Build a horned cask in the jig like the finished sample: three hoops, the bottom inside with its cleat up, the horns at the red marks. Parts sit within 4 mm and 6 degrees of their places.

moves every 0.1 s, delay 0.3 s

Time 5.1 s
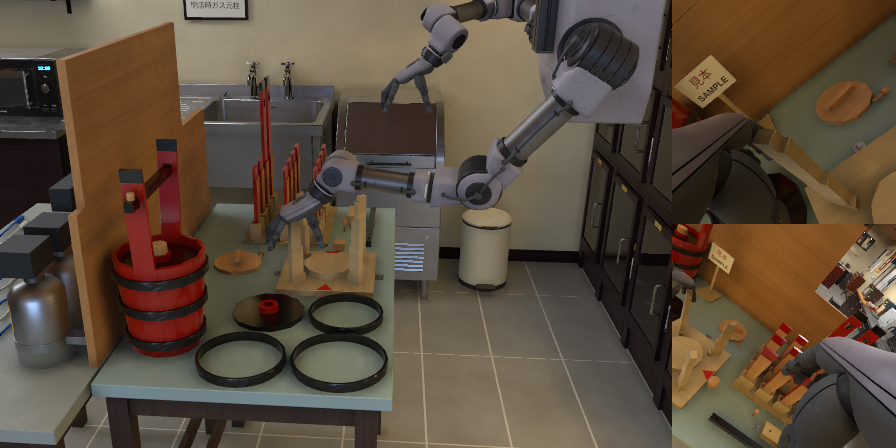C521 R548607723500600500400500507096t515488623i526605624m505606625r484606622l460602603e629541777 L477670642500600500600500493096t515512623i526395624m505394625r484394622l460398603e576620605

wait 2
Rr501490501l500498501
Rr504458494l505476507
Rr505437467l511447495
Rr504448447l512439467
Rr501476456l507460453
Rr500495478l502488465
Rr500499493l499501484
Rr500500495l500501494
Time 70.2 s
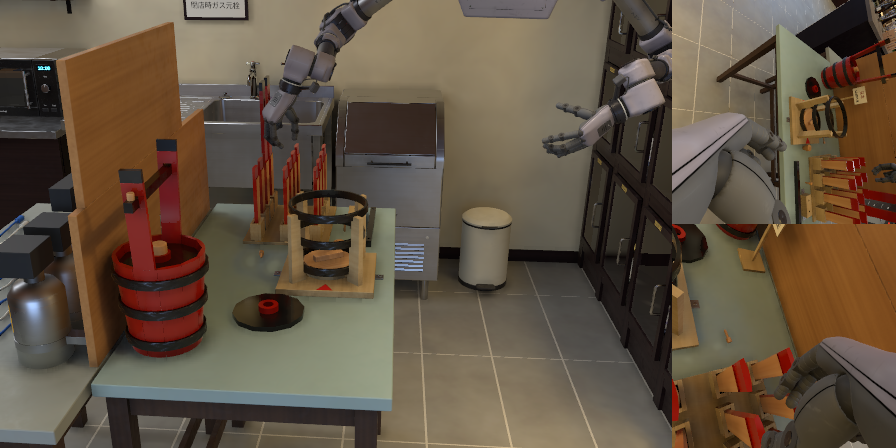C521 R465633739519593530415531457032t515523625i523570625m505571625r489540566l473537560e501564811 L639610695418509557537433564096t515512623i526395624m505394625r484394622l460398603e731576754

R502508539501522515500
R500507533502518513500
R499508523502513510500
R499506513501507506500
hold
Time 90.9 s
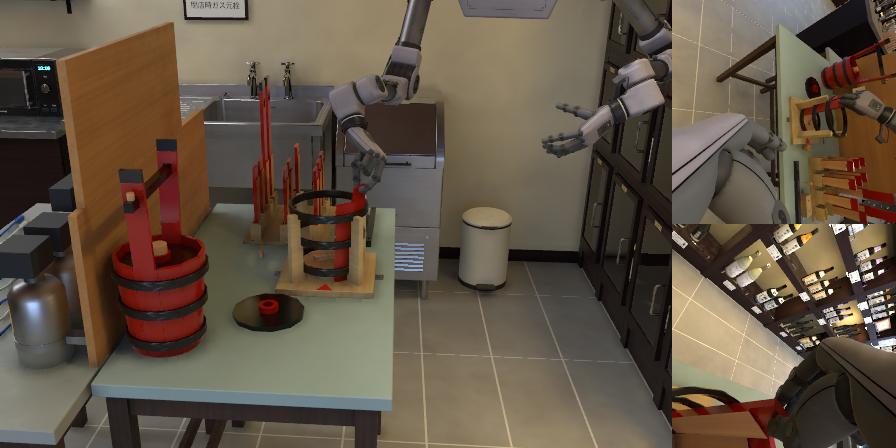C521 R516639654470588463585507447003t515536624i521554625m505554625r488543555l472540551e545594753 L639610695418508557537433564096t515512623i526395624m505394625r484394622l460398603e731576754

R499514500501500502500
R499512500
R499507500
hold
R500500500501500500500
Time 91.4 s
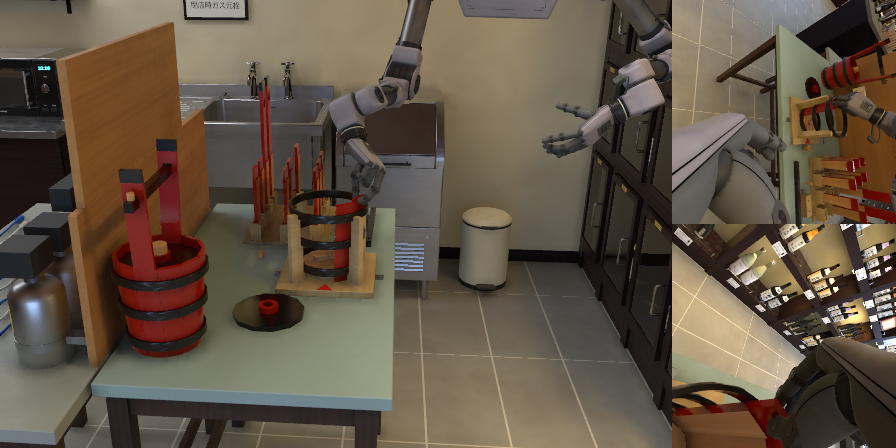C521 R515647654469588464585509448003t515536624i521554625m505553624r488543555l472540551e545594752 L639610695418508557537433564096t515512623i526395624m505394625r484394622l460398603e731576754

R500500501
hold
Rt504528488i499482492m500488494
R501500499t501510497i499494498m500496498
Rt500499500i500501500m500501500
R502501499
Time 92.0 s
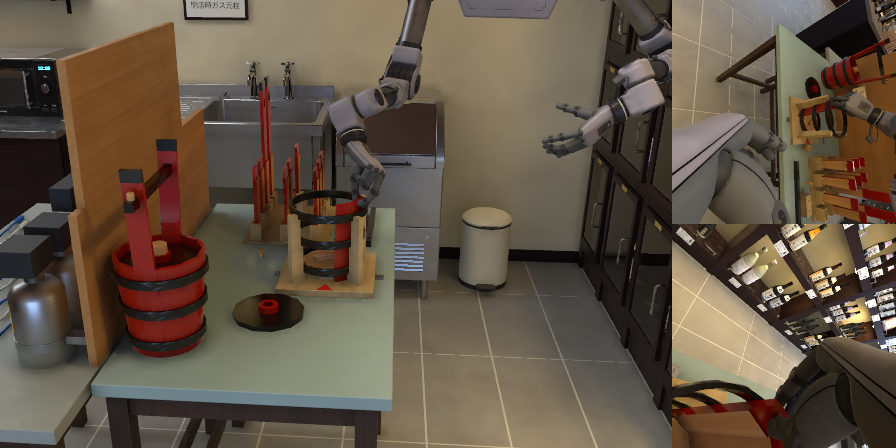C521 R515648654469588465585509448003t515536624i521554625m505553624r488543555l472540551e545593752 L639610695418508557537433564096t515512623i526395624m505394625r484394622l460398603e731576754

R502500499i500501500
Rt500500499m500501500
R501497499t500498500i500503500m500503500
R501487499t500495500i501508500m500508500r500499503l500499502
R501477499500501500500t500491500i501511500m500511500r500499505l500499504
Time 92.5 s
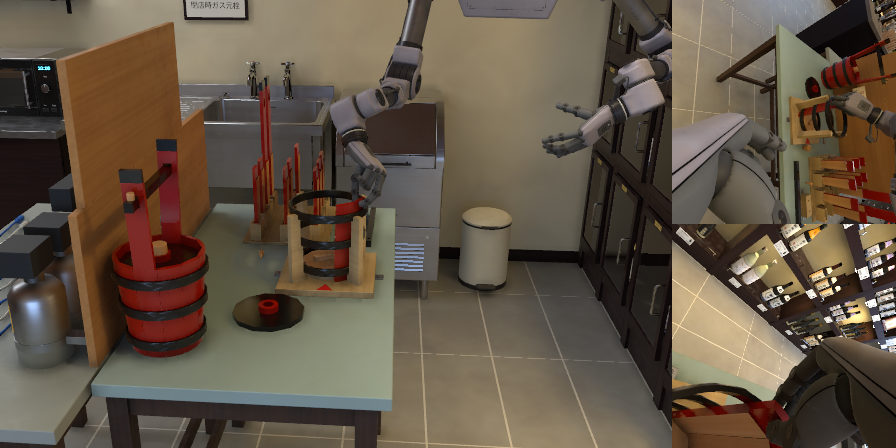C521 R516648654469588465585509448008t515533624i521556626m505555625r488543555l472540551e546593751 L639610695418508557537433564096t515512623i526395624m505394625r484394622l460398603e731576754

R500475504500503500500t500490500i501512500m500512500r500499505l500499504
R498478511499508500500t500494500r500499505l500499505
R492486526498516501500t500498500r500499505l500499504
R486493541498524501500r500499505l500499504
R484497548498528501500r500499503
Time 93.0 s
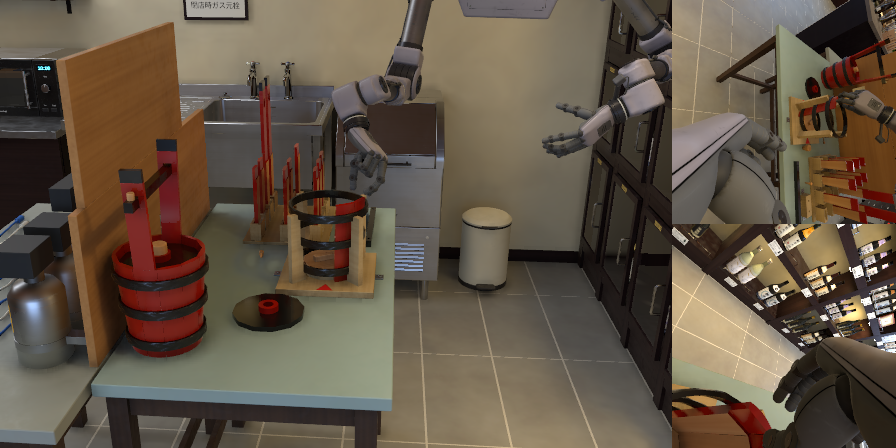C521 R516638655467588465583509444030t515523624i522568626m505568625r488542560l473539555e546594753 L639610695418508557537433564096t515512623i526395624m505394625r484394622l460398603e731576754

R483499549497530502500
R484500549498530503500
R483501550498530503500
R483501548498529503500
R482501549499529503500
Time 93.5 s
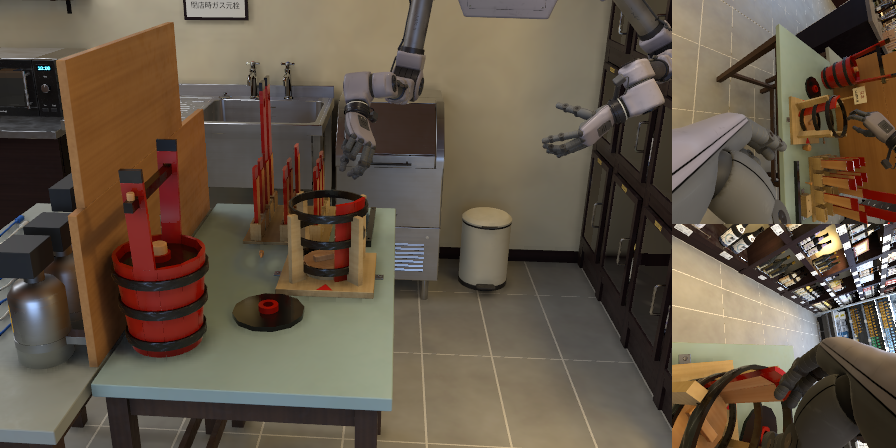C521 R507635678453586481547507412033t515523624i523571626m505570625r489540566l473538559e551599776 L639610695418509557537433564096t515512623i526395624m505394625r484394622l460398603e731576754

R482502548499529504500
R481502549500530504500
R482502550500530504500
R481502549500530504500
R481503548501529503500
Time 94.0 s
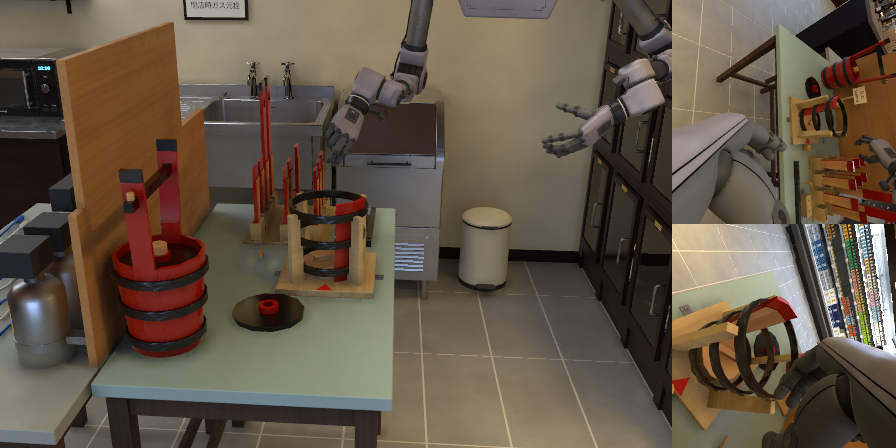C521 R497635706446584508494505400033t515523624i523571626m505570625r489540566l473538559e556599797 L639610695418509557537433564096t515512623i526395624m505394625r484394622l460398603e731576754

R481504549502530503500
R480504549502530504500
R480504549502530504500
R480503550502530503500
R480503550503530503500
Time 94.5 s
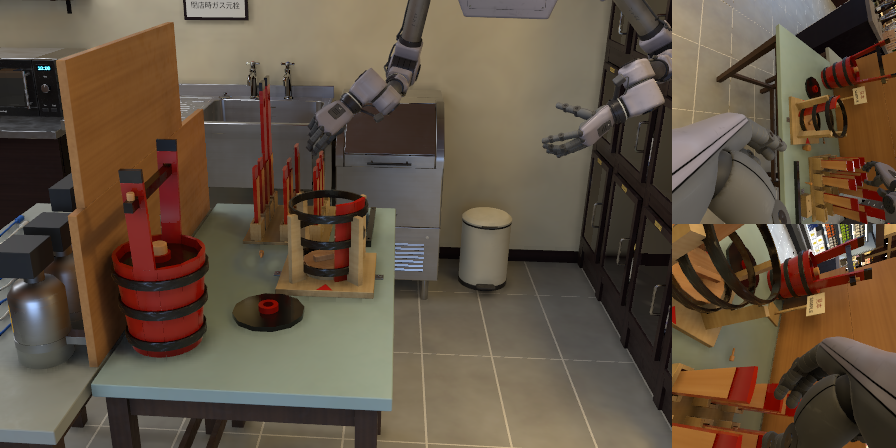C521 R487636734454581537441504419033t515523624i523571626m505570625r489540566l473538559e552594811 L639610695418509557537433564096t515512623i526395624m505394625r484394622l460398603e731576754

R479505550504530502500
R479505549503529502500
R479505550503529502500
R480505549504529502500
R482506542504525501500
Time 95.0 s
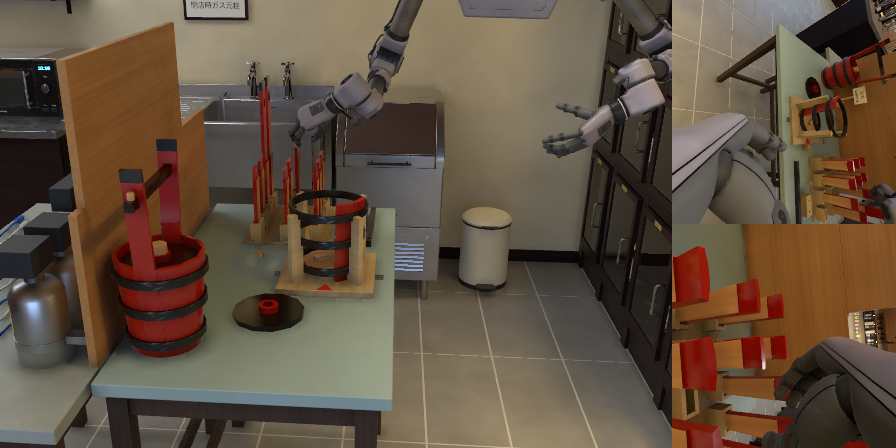C521 R476638761478578559407502463033t515523624i523571626m505570625r489540566l473538559e539588818 L639610695418509557537433564096t515512623i526395624m505394625r484394622l460398603e731576754

R486506532503519500500
R493504518502511500500
R498501506
hold
hold
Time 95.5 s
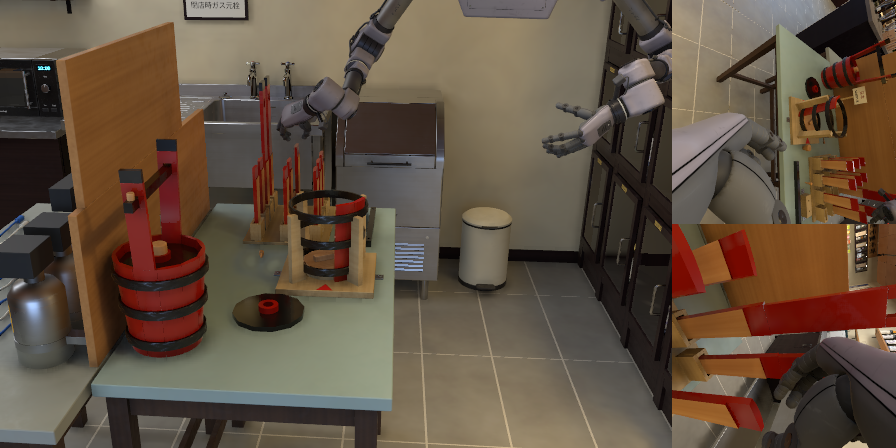C521 R468641783504574567400500506033t515523624i523571626m505570625r489540566l473538559e523579821 L639610695418508557537433564096t515512623i526395624m505394625r484394622l460398603e731576754

R500510500t500501500i500497499m500499500
R500519500t500504500i499494499m500496500
R501520499i500495500
R500517500t500504500m500496500
R500510500t500503500i500497500m500496500
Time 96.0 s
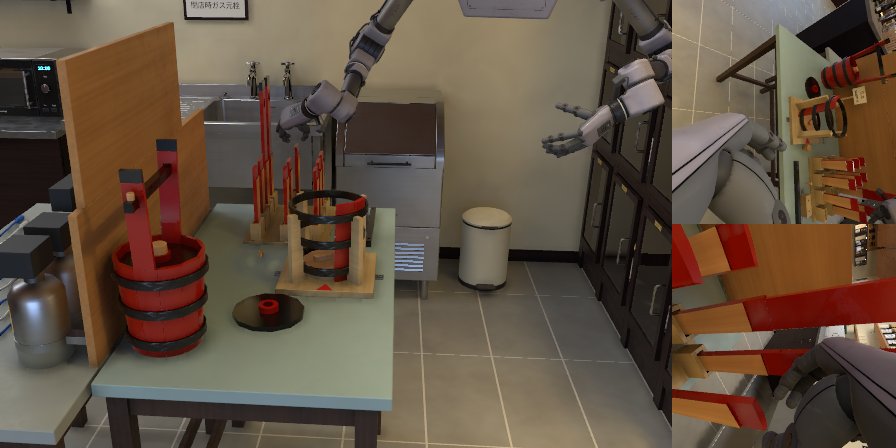C521 R468644784505574567400500507031t515523624i522569625m505570625r489540566l473538559e524580820 L639610695418508557537433564096t515512623i526395624m505394625r484394622l460398603e731576754

Rt500503500i500495500m500496500
R500500500t500503500m500496500
Rt500504500i500496500m500496500
Ri500495500m500496500
Rt500504500i500495500m500496500
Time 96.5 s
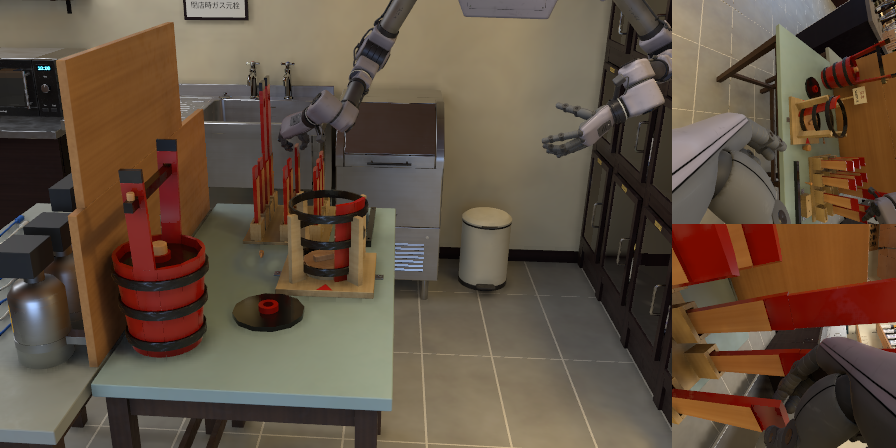C521 R468650783505574567400500507019t515529624i522562625m505563625r489540566l473538559e528584816 L639610695418508557537433564096t515512623i526395624m505394625r484394622l460398603e731576754

Rt500504500i500495500m500496500
Rt500504500i500495500m500496500
Rt500499500i500498500m500496500
Ri500500499m500495500
Rm500495500
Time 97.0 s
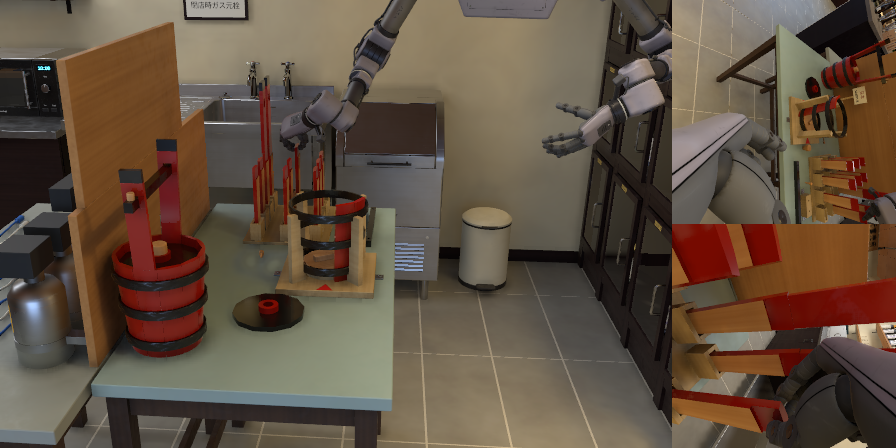C521 R468650783505574567400500507008t515533624i521556626m505557625r489540566l473538559e528584817 L639610695418508557537433564096t515512623i526395624m505394625r484394622l460398603e731576754

Rt501508498i500495499m500498499
Rt502524492i499488496m500493495r500500498l500500498
Rt504537483i498481492m500487491r500500497
Rt505539480i498479490m500483489l500500497
Rr500500497
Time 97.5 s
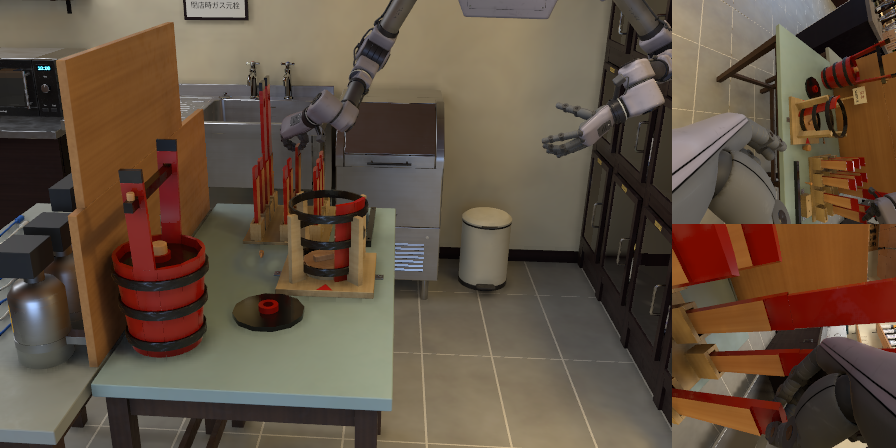C521 R468650783505574567400500507006t515533624i521554625m505554625r489540566l473538559e528584817 L639610695418508557537433564096t515512623i526395624m505394625r484394622l460398603e731576754

Ri498478489r500500497l500500498
Rl500500498
Rr500500497l500500498
hold
Rr500501497l500501498
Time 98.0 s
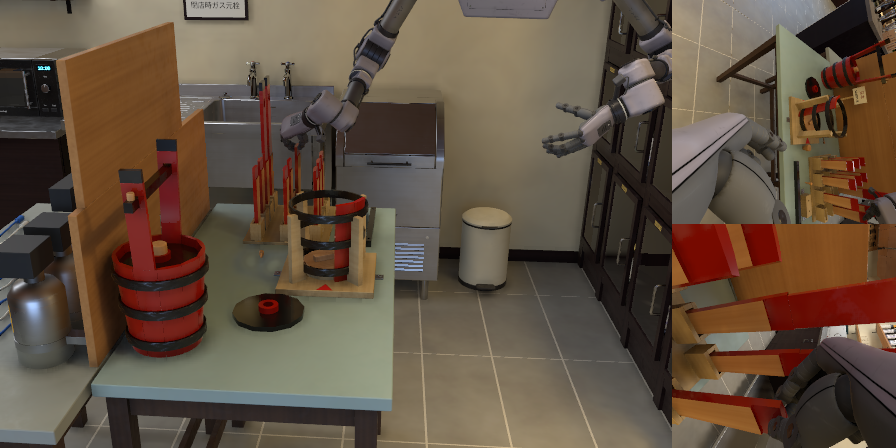C521 R468650783505574567400500507003t515536624i521554625m505554625r489540561l473538556e528584817 L639610695418508557537433564096t515512623i526395624m505394625r484394622l460398603e731576754

hold
R500492500
R500477500r500501499l500501498
R500462498500497500500
R500454493500492500500
R502453484500485499500i498477489r500501499l500501499
R505459471500477498500
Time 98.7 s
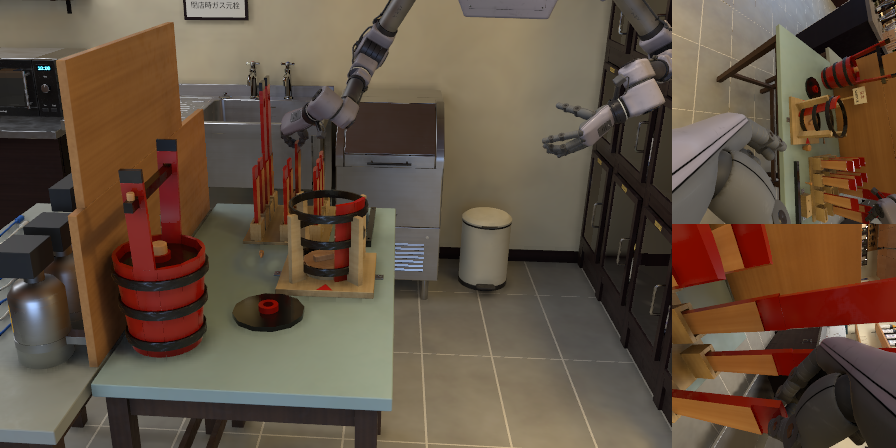C521 R468645783505574567400500507003t515536624i521554625m505554625r488541557l473539552e525581819 L639610695418508557537433564096t515512623i526395624m505394625r484394622l460398603e731576754

R507465462501473498500
R507467458501471499500
R507469457501471499500
R508471457501471498500
R508474457500471498500
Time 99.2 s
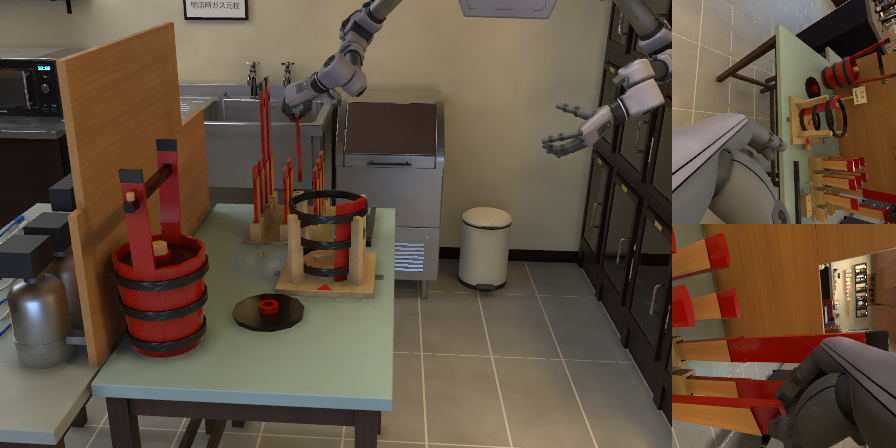C521 R470622772483574565404501473003t514536624i521554626m505554625r488543556l472540551e515569826 L639610695418508557537433564096t515512623i526395624m505394625r484394622l460398603e731576754

R508474455500470499500
R509475455501471499500
R509476456501472499500
R509477456500471500500
R510477455500471499500
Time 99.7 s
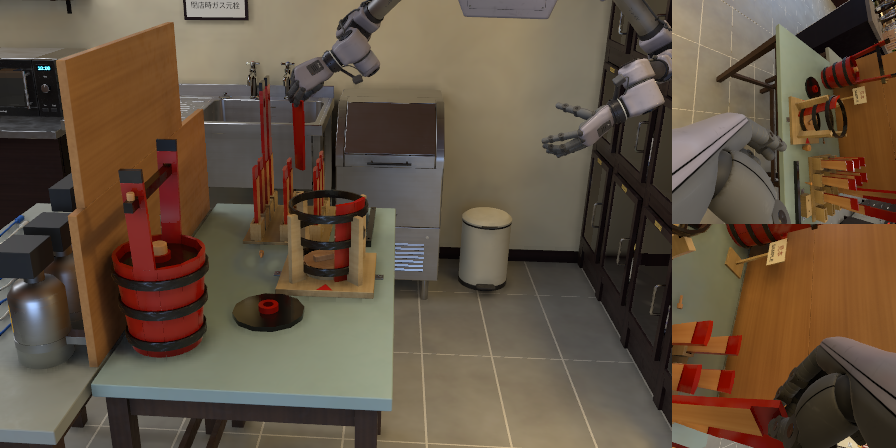C521 R473606747452574547433504426003t514536624i521554626m505554625r488543556l472540551e513568824 L639610695418508557537433564096t515512623i526395624m505394625r484394622l460398603e731576754

R511478454501471499500
R511479454501471500500
R513481454500471499500
R513481454501470499500
R513482454501471500500
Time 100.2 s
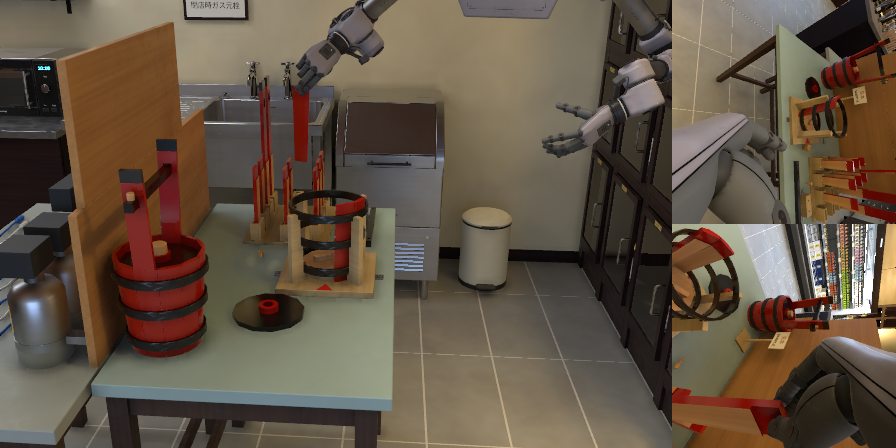C521 R478593722435574518481507402003t514536624i521554626m505554625r488543556l472540551e507567816 L639610695418508557537433564096t515512623i526395624m505394625r484394622l460398603e731576754

R515485454501472499500t506536481i498477488m500483490
R518486453501471499500
R519486454500470500500
R522490456500471501500
R525494457501471501500
